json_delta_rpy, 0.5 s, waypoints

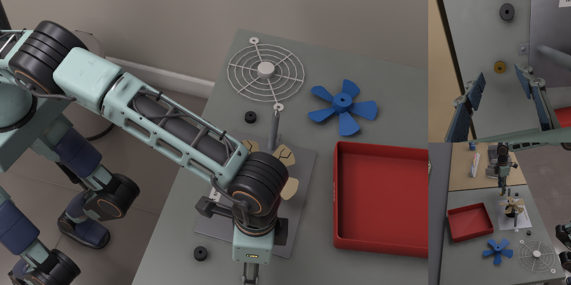R 674 -64 57, 3 0 -100, -41 91 -1, 60. Base. Camera 822 -453 1018, -29 50 -82, 86 51 0

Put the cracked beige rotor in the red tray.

{"arm": {"position": {"x": -10.4, "y": 16.0, "z": 106.8}, "rotation": {"roll": 3.1, "pitch": -10.7, "yaw": -4.2}, "grip": 0.44}, "base": {"forward": 0.5, "left": 0.1, "turn_left": 0.0}}
